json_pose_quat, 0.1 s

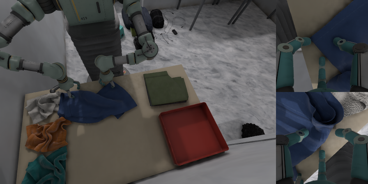R 366 -254 23, 6 0 -100, -100 1 -6, 69, tips 0 -43 146, 37 21 146, -37 21 146. L 360 4 19, 2 1 -100, 89 45 2, 60, tips 0 38 147, 32 -19 147, -33 -19 147. Base. Camera 885 30 897, -41 16 -90, 28 96 5
{"right": {"position": [0.366, -0.254, 0.023], "rotation": [0.019, -0.704, 0.710, -0.020], "gripper": 0.069, "thumb": [0.000, -0.043, 0.146], "index": [0.037, 0.021, 0.146], "middle": [-0.037, 0.021, 0.146]}, "left": {"position": [0.360, 0.004, 0.019], "rotation": [0.005, 0.526, 0.851, 0.007], "gripper": 0.060, "thumb": [0.000, 0.038, 0.147], "index": [0.032, -0.019, 0.147], "middle": [-0.033, -0.019, 0.147]}, "base": [0.000, 0.000, 0.000]}

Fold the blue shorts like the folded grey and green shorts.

{"right": {"position": [0.366, -0.254, 0.019], "index": [0.037, 0.022, 0.146]}, "left": {"position": [0.360, 0.004, 0.015], "index": [0.033, -0.019, 0.147], "middle": [-0.033, -0.018, 0.147]}}
